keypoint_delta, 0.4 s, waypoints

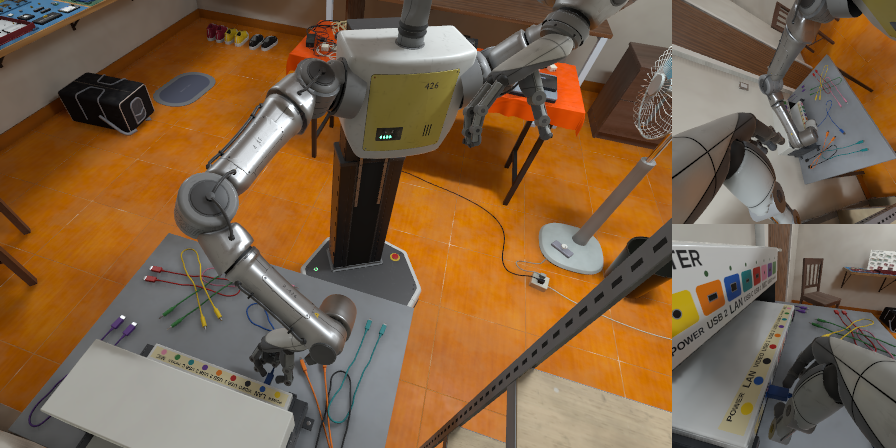R -108 871 283, -16 87 -46, -91 4 40, 11, tips 17 32 122, 18 71 124, 7 47 72, -11 45 65. L 298 357 511, 11 86 -49, 99 -8 8, 104, tips 9 10 133, 25 -112 135, 7 -113 135, -11 -113 131. Base. Camera 923, 3 76 65, 100 -4 0

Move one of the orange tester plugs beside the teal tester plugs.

R508483507509503504500503506t500499500i500500500m499500507r500499506 L500500500t500500500m500500500 B500500500
